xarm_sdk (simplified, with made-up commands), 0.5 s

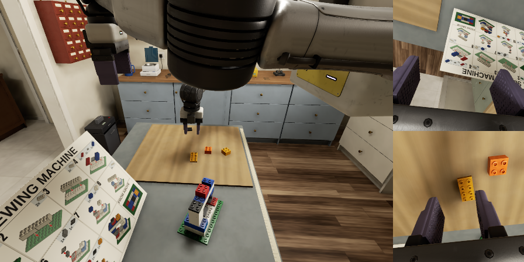R 435 -218 128, 0 0 -100, -100 8 0, 44. L 614 49 442, 0 0 -100, 0 100 0, 94. Base. Camera 437 516 549, -3 -86 -50, -100 3 0
right.set_servo_cartesian([435.2, -218.4, 128.4, -180.0, -0.1, -94.8])
right.set_gripper_position(394)
left.set_servo_cartesian([613.9, 49.0, 442.4, -180.0, 0.0, -180.0])
left.set_gripper_position(850)
base.move(0.0, 0.0, 0.0)

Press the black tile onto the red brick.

right.set_servo_cartesian([443.9, -341.3, 96.8, -180.0, -0.1, -86.7])
left.set_servo_cartesian([613.9, 49.2, 442.4, -180.0, 0.0, -180.0])
